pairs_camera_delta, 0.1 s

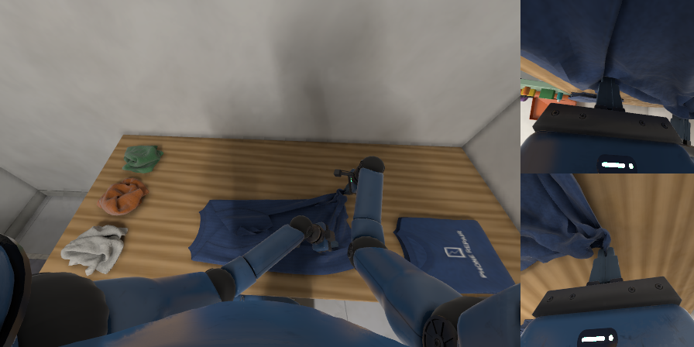R 387 78 928, 0 46 89, 9 -89 45, 3. L 287 276 824, 68 45 58, 5 -82 57, 0. Base. Head 3 54. Camera 1651, 0 -58 -81

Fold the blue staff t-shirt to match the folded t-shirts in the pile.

R: position x=+1 y=+4 z=+8 grip=+40 | L: position x=-1 y=+4 z=+3 rotation rx=-0.3 ry=-0.4 rz=+0.4 grip=+1 | base forward=+0 left=+0 turn_left=+0.0 | head pan=-0.1 tilt=+0.0
